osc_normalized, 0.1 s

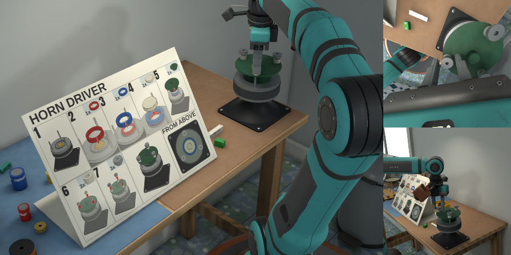R 337 -146 178, 0 0 -100, 73 -69 0, 34. Base. Camera -501 712 818, 65 -50 -58, -61 -79 0

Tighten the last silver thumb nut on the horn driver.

[0.000, 0.000, 0.000, 0.002, 0.002, 0.315, 0.39, 0.000, 0.000, 0.000]
